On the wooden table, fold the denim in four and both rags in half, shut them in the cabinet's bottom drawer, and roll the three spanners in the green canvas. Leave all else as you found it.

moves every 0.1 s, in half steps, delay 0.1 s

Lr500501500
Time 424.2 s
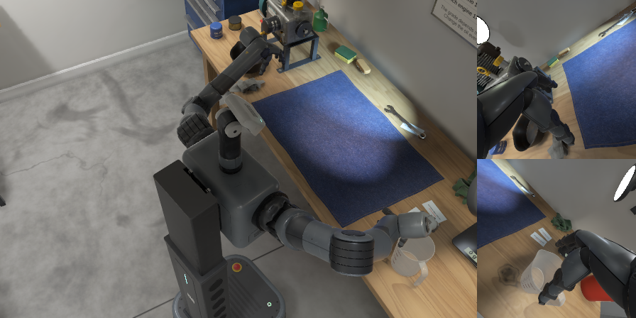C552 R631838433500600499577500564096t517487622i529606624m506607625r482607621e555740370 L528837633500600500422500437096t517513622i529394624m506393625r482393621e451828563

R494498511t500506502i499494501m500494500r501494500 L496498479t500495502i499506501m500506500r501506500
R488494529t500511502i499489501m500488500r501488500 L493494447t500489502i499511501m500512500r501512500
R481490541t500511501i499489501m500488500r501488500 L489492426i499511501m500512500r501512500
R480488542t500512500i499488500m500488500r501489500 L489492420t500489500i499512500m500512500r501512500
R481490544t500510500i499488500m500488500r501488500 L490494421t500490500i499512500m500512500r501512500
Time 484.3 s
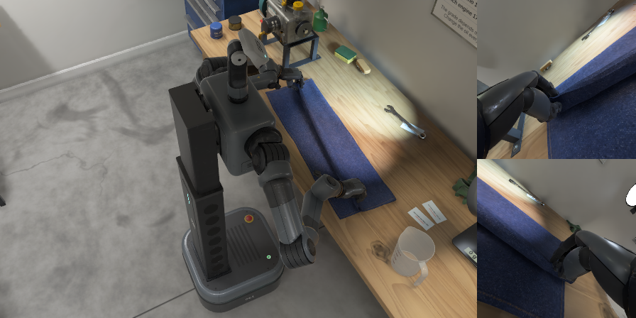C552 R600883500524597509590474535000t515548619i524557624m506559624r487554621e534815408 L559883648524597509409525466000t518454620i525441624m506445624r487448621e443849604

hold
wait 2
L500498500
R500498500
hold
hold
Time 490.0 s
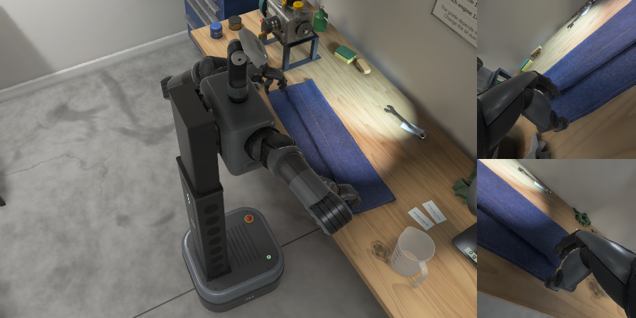C552 R587877488505600502593495535050t517513623i527580625m506580624r484580621e553771413 L533876638500600499406500465050t517487623i527420624m506420624r484420621e425836603

B480500500
B465500500
L488494496501500498500 B455500500
B454500500
L498498499 B461500500
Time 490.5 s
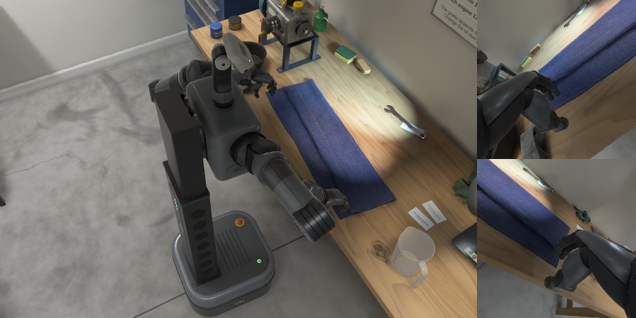C552 R569877481505600502593494535050t517513623i527580625m506580624r484580621e537771406 L515875630501600500406501465050t517487623i527420624m506420624r484420621e408836596

B474500500
hold
hold
hold
hold
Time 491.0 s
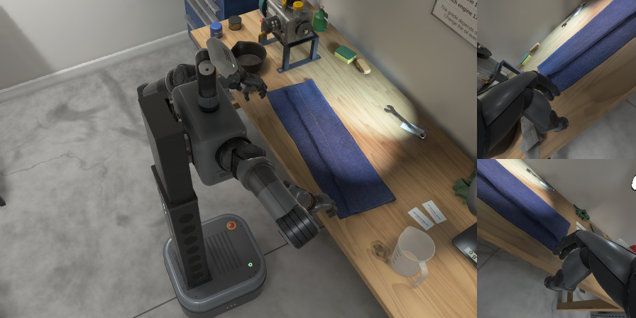C552 R565878479505600502593495535050t517513623i527580625m506580624r484580621e531771403 L510876628500600500406500465050t517487623i527420624m506420624r484420621e402836593

hold
hold
hold
L502502501
hold
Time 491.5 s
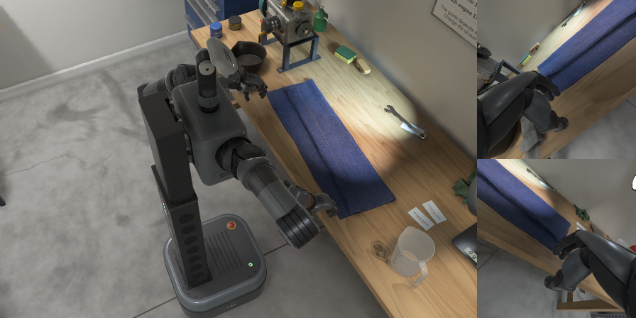C552 R564877479505600502593495535050t517513623i527580625m506580624r484580621e531771403 L510876628500600500406500465050t517487623i527420624m506420624r484420621e402836593

hold
R516498535498500506500 L534498496498500506500
R533494571496502515500e591494556 L570496491495500513500
R541492588492502519500e599490572 L589496493495500516500
R541490588491500518500e581496571 L588498495495502516500
